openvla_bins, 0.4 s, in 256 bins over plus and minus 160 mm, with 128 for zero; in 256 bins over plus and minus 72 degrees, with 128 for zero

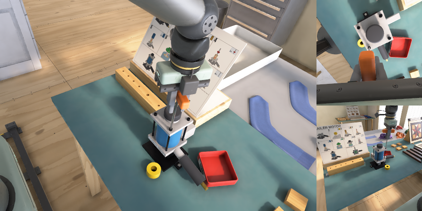R 44 2 545, -9 70 71, 95 -14 27, 19. Camera 1474, 9 -70 -71

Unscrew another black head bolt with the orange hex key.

129 127 129 137 66 65 0
